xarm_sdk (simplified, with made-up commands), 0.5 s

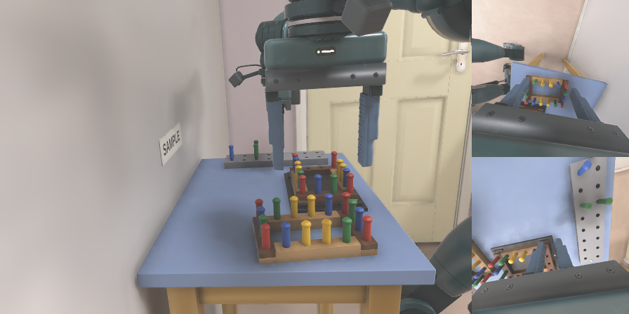R 430 -181 819, 0 0 -100, 0 -100 0, 22. L 399 168 891, 0 0 -100, 100 0 0, 80. Base. Camera 456 524 1001, 9 -95 -29, -99 -7 -7
right.set_servo_cartesian([430.2, -181.0, 818.7, -179.9, 0.0, 0.2])
right.set_gripper_position(171)
left.set_servo_cartesian([398.6, 168.0, 890.8, -180.0, -0.3, 90.0])
left.set_gripper_position(620)
base.move(0.0, 0.0, 0.0)

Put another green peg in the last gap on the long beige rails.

right.set_servo_cartesian([479.4, -259.2, 817.2, -180.0, 0.0, 0.2])
left.set_servo_cartesian([398.9, 168.0, 890.7, -179.8, -0.3, 90.0])
